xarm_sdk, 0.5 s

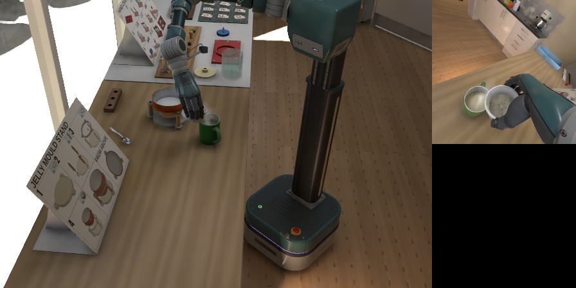R 523 -142 155, -11 5 -99, 40 92 0, 76, tips 15 1 125, 21 92 126, 4 92 125, -13 86 122, -26 85 110. Base. Camera 1513 923 1168, -56 -54 -63, -70 71 2
arm.set_servo_cartesian([522.6, -142.3, 155.0, 179.7, -7.1, 156.5])
arm.set_gripper_position(669)
arm.move_thumb(15.0, 1.3, 124.9)
arm.move_index(21.3, 92.1, 125.6)
arm.move_middle(4.0, 91.6, 125.2)
arm.move_ring(-12.6, 86.0, 121.7)
arm.move_little(-26.5, 85.4, 110.2)
base.move(0.0, 0.0, 0.0)

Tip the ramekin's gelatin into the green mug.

arm.set_servo_cartesian([520.2, -141.1, 157.3, 180.3, 5.0, 156.5])
arm.set_gripper_position(539)
arm.move_thumb(15.8, 38.6, 121.3)
arm.move_index(20.8, 69.0, 124.6)
arm.move_middle(4.7, 76.4, 123.3)
arm.move_ring(-12.4, 81.9, 121.5)
arm.move_little(-27.0, 88.3, 109.0)
base.move(-0.1, -0.1, 0.0)
